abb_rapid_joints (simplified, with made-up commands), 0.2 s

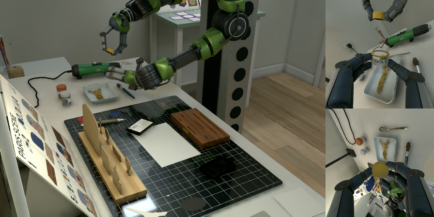R joints -25 -39 125 -49 -15 -114, 379 -99 170, 54 31 -79, -83 2 -56, 27, tips 0 -23 144, 12 22 146, -12 22 146. L joints -5 -12 82 63 -80 -47, 403 -21 92, 49 -87 -9, -70 -33 -64, 28, tips 0 23 144, 12 -22 145, -12 -23 146. Torso joints 702. Base. Camera 817 1213 634, -40 -78 -47, -89 46 0
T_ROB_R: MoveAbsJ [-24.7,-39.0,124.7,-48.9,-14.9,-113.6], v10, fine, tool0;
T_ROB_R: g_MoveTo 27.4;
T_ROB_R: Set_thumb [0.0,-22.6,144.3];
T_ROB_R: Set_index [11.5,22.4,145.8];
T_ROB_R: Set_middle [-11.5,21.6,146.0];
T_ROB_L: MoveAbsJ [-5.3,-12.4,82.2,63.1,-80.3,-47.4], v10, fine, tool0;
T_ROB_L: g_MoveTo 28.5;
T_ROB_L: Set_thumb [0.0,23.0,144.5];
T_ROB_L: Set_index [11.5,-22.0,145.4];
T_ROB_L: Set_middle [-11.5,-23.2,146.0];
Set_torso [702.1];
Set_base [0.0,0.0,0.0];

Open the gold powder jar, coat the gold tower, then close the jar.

T_ROB_R: g_MoveTo 12.7;
T_ROB_R: Set_thumb [0.0,4.4,132.0];
T_ROB_R: Set_index [11.5,0.0,137.3];
T_ROB_R: Set_middle [-11.5,1.3,138.5];
T_ROB_L: g_MoveTo 13.5;
T_ROB_L: Set_thumb [0.0,-5.4,131.8];
T_ROB_L: Set_index [11.5,-0.4,137.5];
T_ROB_L: Set_middle [-11.5,-0.8,137.5];
Set_base [0.0,0.1,0.0];
